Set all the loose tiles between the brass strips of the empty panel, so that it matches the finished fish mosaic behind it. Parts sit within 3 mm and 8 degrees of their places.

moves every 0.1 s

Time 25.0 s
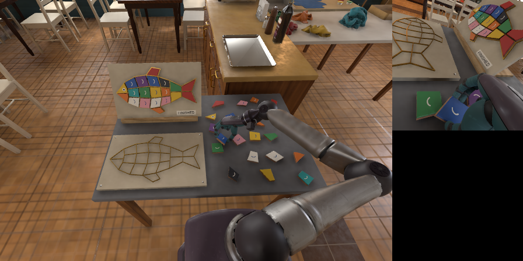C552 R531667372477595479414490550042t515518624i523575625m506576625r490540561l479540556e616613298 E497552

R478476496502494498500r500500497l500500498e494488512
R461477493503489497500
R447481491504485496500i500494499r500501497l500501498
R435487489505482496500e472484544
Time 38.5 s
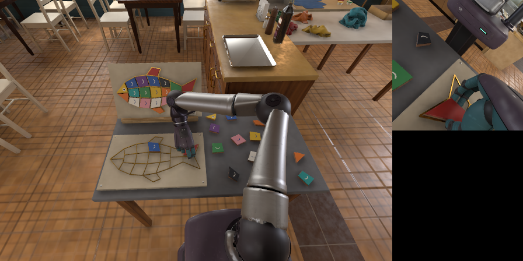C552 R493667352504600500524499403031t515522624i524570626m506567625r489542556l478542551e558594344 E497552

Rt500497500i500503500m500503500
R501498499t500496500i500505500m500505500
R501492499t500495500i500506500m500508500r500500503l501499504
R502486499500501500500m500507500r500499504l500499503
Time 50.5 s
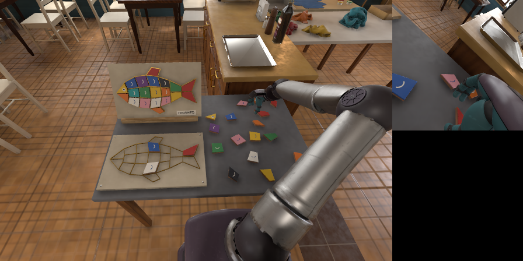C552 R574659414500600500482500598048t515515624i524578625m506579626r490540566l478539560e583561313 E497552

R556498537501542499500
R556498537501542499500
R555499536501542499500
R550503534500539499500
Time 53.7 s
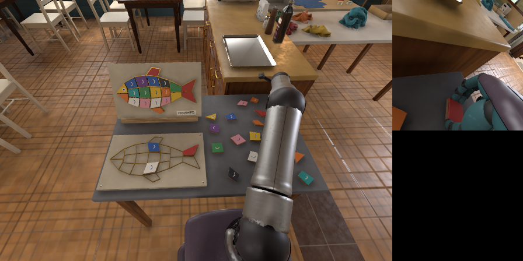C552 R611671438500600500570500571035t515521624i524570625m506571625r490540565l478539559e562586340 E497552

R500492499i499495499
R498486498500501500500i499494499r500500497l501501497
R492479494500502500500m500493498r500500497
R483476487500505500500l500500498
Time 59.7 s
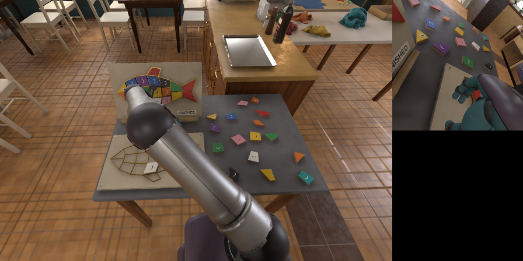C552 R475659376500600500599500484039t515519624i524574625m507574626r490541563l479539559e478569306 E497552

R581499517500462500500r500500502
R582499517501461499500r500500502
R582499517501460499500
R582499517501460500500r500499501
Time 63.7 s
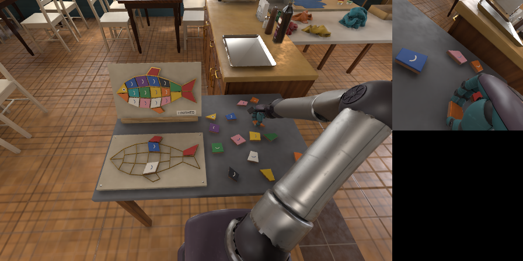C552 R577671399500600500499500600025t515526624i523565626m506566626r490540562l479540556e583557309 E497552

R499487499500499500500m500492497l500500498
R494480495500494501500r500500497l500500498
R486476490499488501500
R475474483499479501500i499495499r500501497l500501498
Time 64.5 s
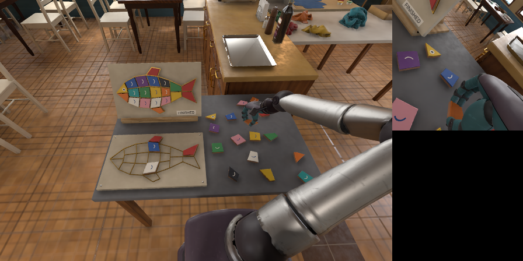C552 R563659390499600497458502591024t515526624i524565625m506565626r490541557l478541552e598562294 E497552

R450499469497458501500e529539500
R450499469497458501500r500501499
R450500468497458501500
R450500468497458500500
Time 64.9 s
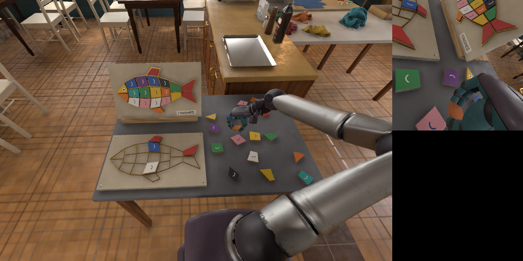C552 R544659378502600494417505555024t515526624i524565625m506565626r490542556l478542551e606574295 E497552

R449500468497458500500
R448500468497459499500
R449500468496459499500e488517535
R449500468497459498500e483516539
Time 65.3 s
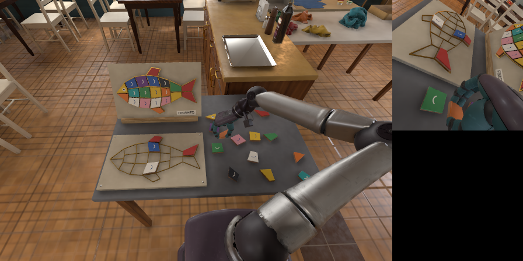C552 R527659367507599492401507509024t515526624i524565625m506565626r490542556l478542551e605580305 E497552

R449499468497459498500e478515541
R450499468498459498500
R450499467498459498500
R450500467498459498500
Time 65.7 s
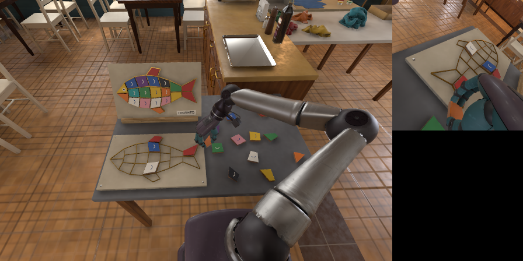C552 R510659357513599495409510461024t515526624i524565625m506565626r490542556l478542551e596585318 E497552

R450500467499459497500
R450500468499459497500e450507542
R451499467500459497500e444507540
R451499467500459497500e441508537
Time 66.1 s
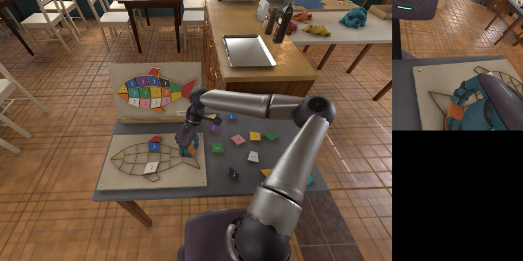C552 R494659346517598501439512422024t515526624i524565625m506565626r490542556l478542551e580587333 E497552

R451499467500459497500
R451500467501459497500
R451500467501459498500
R452500466502459498500
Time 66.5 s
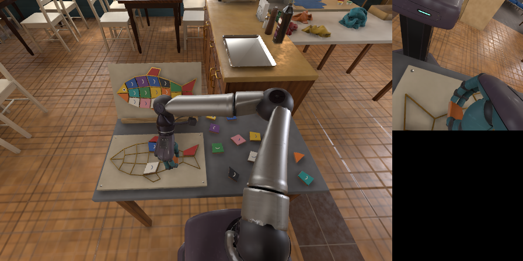C552 R477659335518598511483514402024t515526624i524565625m506565626r490542556l478542551e557588343 E497552

R453499467502460498500e426507512
R456499468502462498500
R461500472502466499500
R470505478502473499500
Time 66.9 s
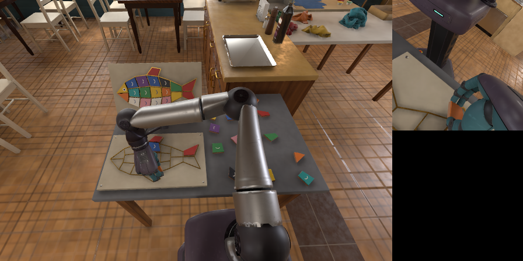C552 R463659326513597519523516404024t515526624i524565625m506565626r490542556l478542551e533590346 E497552

R479510485501482500500
R489509491501490500500
hold
hold
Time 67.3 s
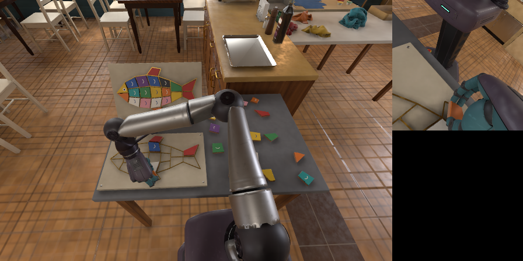C552 R457662323510597523539517409024t515526624i524565625m506565626r490542556l478542551e524591345 E497552

hold
R503500499
R504501498
R504504498500500501500i499494498m500493498r499501500
R503507499
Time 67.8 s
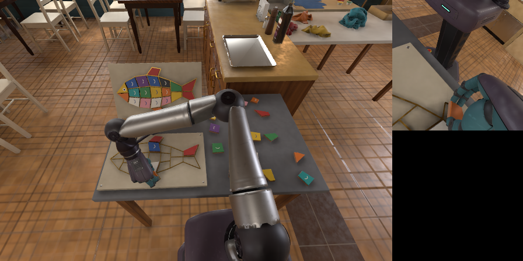C552 R458662322510597523539517409024t515526624i524565625m507565626r490542556l478542551e524591345 E497552

R502509499
R501510499t501510498i499496499m499495498
R500507499t500503500i500499500m500498500
R500504499t500499500i500501500m500501500
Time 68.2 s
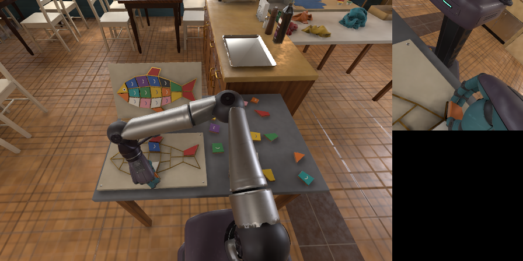C552 R458666322509597523539517409025t515525625i523565625m506566626r489543556l478542551e524593346 E497552

Rt500497500i500503500m500503500
R501498499t500495500i500505500m500505500
R501493500i500506500m500506499r501498503l501499504
R503486500t500496499i500506500m500506499r500499503l500499503e504498500
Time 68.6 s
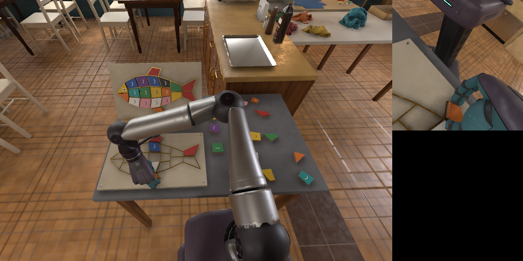C552 R458666322509597523539517409035t515520625i524570625m507571626r490542557l478541552e524593346 E497552

R512481500499504500500t500495499i500508500m500507499r500498506l501498505e515494500
R525480500498509500500t500496500r500500504l500499503e532492501
R543485501498517501500r500500504l500500503e554489500
R558492503497523502500r500500502l500500503e574490496
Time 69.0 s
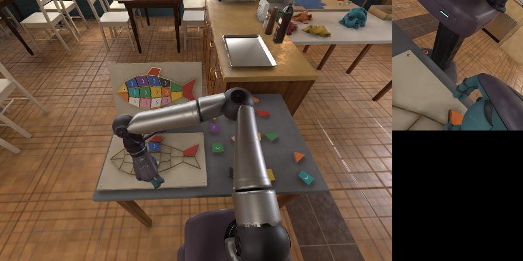C552 R463660323511597521533516407046t515516624i524577625m507577625r490541562l478540556e534590346 E497552

R571497503497528503500r500500502l500500502e592493489
R578499504496531503500r500500502l501500501
R582499503496532503500l501500501
R583499503496533503500r500499501e605496451
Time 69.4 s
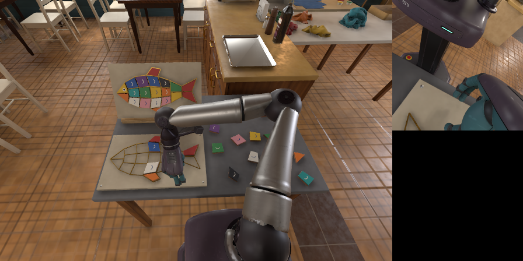C552 R486659324513598514501514401047t515515624i524578625m507578625r490541565l478540559e566587340 E497552

R583500503497533504500r500499501e601499438
R583500503498533504500e594501426
R583499503498533505500e584502415
R583499503498532504500e573503408
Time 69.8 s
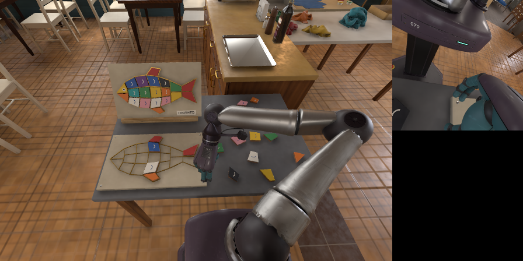C552 R514659325512599505462509408047t515515625i524578625m507578625r490540566l479540559e599587316 E497552

R584500503499533504500e559506404
R584500503499532504500
R583500503500533504500
R582501503500532504500
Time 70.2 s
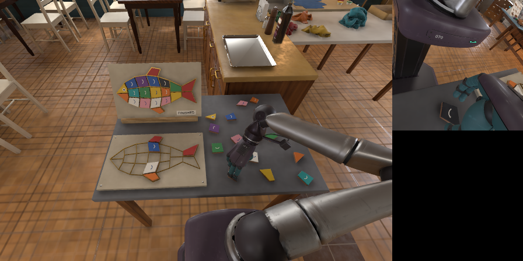C552 R546659327506600500426504432047t515515625i524578625m507578625r490540566l479540559e617589283 E497552

R577506502501531504500e513511425
R570513502501527503500e509515438
R554518501501521502500
R538518501501515501500
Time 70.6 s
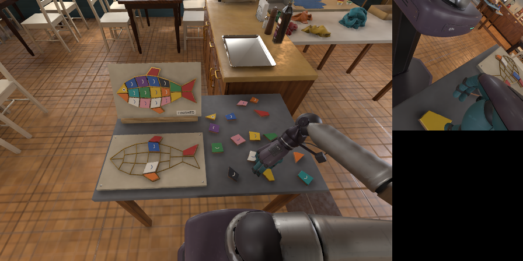C552 R571663328501600499408500461047t515515625i524578625m507578625r490540566l479540559e621594261 E497552

R520513500
hold
hold
hold
R499499500500500500500
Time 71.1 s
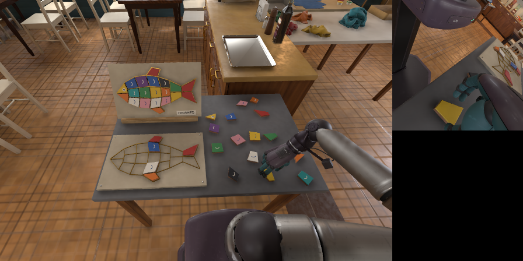C552 R576666328500600500406500467047t515515625i524578625m507578625r490540566l479540559e621595257 E497552

hold
R499504500
R498512500
R497516500t500505500i500495500m500495500
R498513500
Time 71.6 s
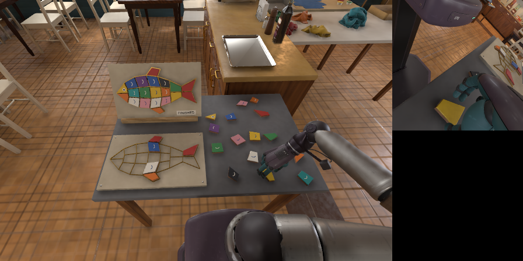C552 R575669328500600500405500467045t515516625i524577625m507577625r490540566l479540559e622597258 E497552

R499507500t500505500i500495500
Rt500505500i500495500m500496500
Rt500504500i500495500m500496500
Rt500500499i500495500m500501500
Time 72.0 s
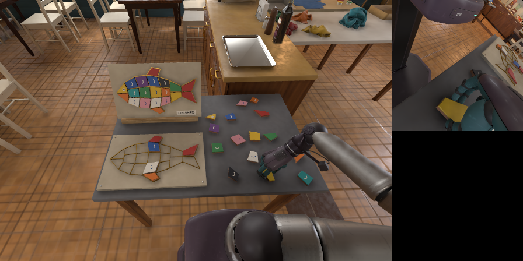C552 R575671328500600500406500467034t515522625i524570625m507572625r490540566l479540559e622598259 E497552

Rt500499500i500495500
Rt500504500i500499500m499498500
Rt501511498i500499499m499495499r500500498l500500499
Rt502516497i499497499m500493499r500500497l500500497
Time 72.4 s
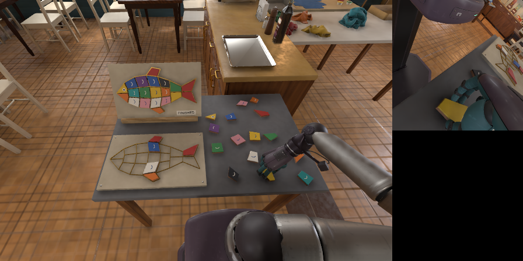C552 R575671328500600500406500467033t515522625i524568625m506572625r490540566l479540559e622598259 E497552

R499497500i499495499r500500497
R499491499t501513497i499493498m500493498r500500497l501500497
R493483500500498500500r500500497
R484477502500494500500r500500497l501501498
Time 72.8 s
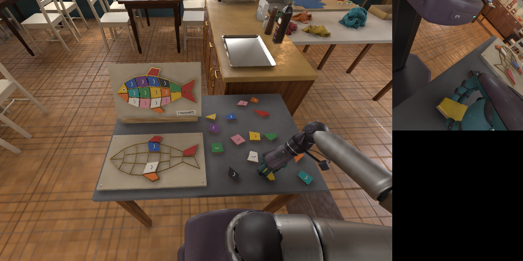C552 R575669328500600500406500467032t515524624i524568625m507572625r490540562l479540556e622596258 E497552

R468475505500487500500t500513497i499494499r500500497l500500498e498491525
R452475507500479500500e497492542
R438480509500472500500r500501497l500500498e495495559
R429487510500468500500e488496576
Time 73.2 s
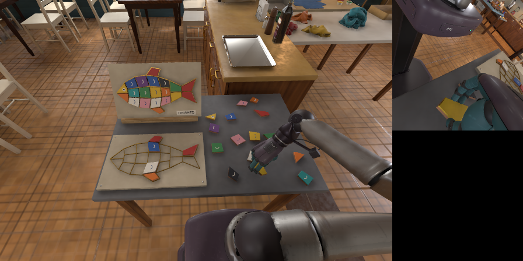C552 R561660330500600500415500448032t515523624i523568625m506572625r490540559l479540553e621593271 E497552

R423495510500466500500e481500586
R421498511500466500500r500501499l500501499e471502592
R421499511500466500500e461505593
R422499511500466500500
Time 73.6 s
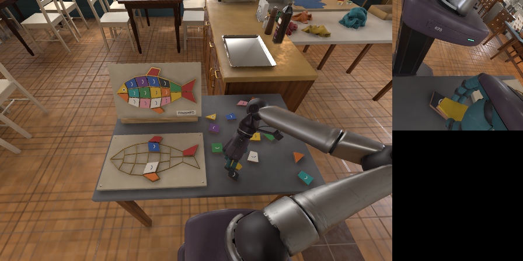C552 R538659334500600500438500421032t515523624i523568625m506572625r490541557l478541552e612593301 E497552

R422500510500465501500r499501499l500501499
R422500510500465501500
R421500510500465501500e421508573
R421499510501465500500e413508564
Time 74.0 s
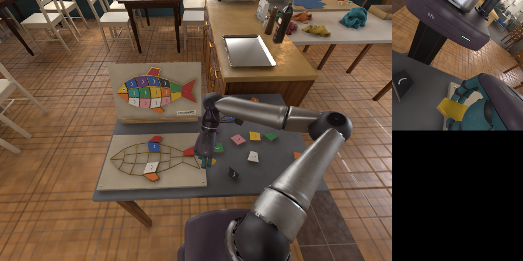C552 R509659338500600499480499402032t515523624i523568625m506572625r490542556l478542551e589595329 E497552

R424500510501467500500e410510553
R429500509501469500500e411510541
R441504507500474500500
R457510505500480500500
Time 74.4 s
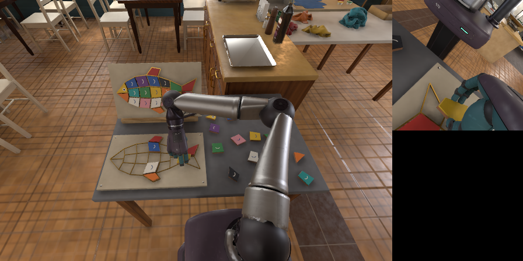C552 R484659341500600500518500402032t515523624i523568625m506572625r490542556l478542551e559598345 E497552

R474512503501488500500
R488508501501494501500
hold
hold
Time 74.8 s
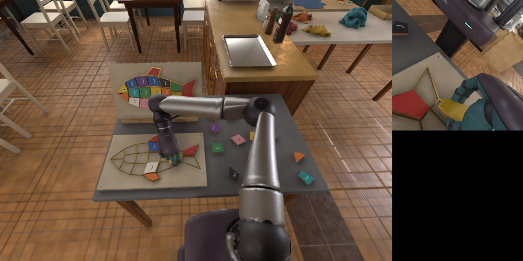C552 R477663342500600500528500404032t515523624i523568625m506572625r490542556l478542551e550600347 E497552

hold
R502504500
R503509500499500500500
R503512500
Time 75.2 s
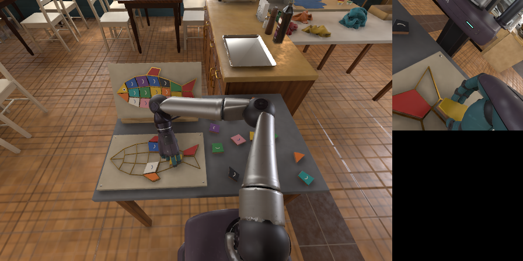C552 R478665342500600499528499404032t515523624i523568625m506572625r490542556l478542551e550601347 E497552

R502511499t500509498i500495499m500494498r500501500
R501507499t500503500i500498500m500498500
R501504499t500499500i500501500m500501500r500499500
Rt500497500i500504500m500503500r500499500
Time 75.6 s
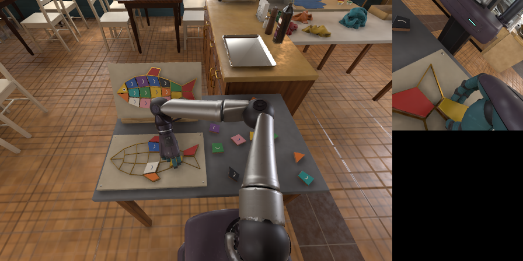C552 R478667342500600499528499404035t515521624i524569625m507573625r490542556l478542551e550603348 E497552

R501498499t500496500i500506500m500505500
R501493499t500495500i500507500m500505500r500499504l500498504
R503486499500501499500t500495500i500506500l500499503
R511480502500503500500t500491500i500510500m500508500r500499507l501498506e509480495
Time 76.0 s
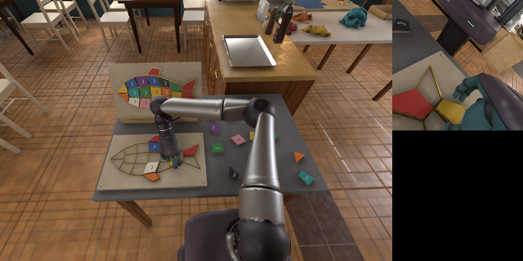C552 R478666342500600499528499404046t515517624i524576625m507578625r490541559l478540554e550602347 E497552

R521477506500507500500l501500503e519473491
R538482511500512500500r500500504l500500503e538476486
R551489514500516500500i500502500r500500502l500500502e552486482
R563495518500520500500r500500502e562493477
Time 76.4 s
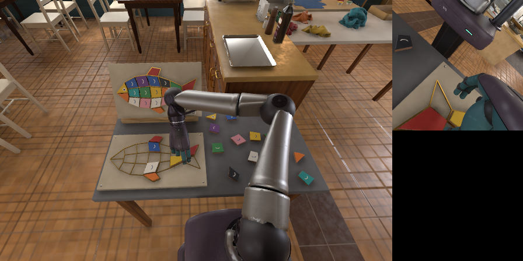C552 R488659346500600499517499401060t514510624i524584626m507585625r490540565l478540558e561594344 E497552

R568498519500522500500e564495472
R572499520500523500500l501500501e562496468
R573500520500523500500e558497465
R573500521500523500500l500499501e553498463
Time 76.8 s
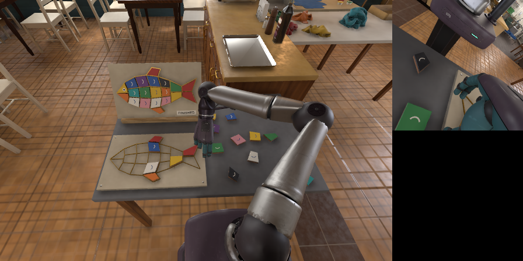C552 R515659354500600499487499401060t515509624i524584626m507585625r490540566l479540559e583593333 E497552

R572500521501523500500e546500464
R572499521501523500500
R571499520500523500500
R572499520500524499500
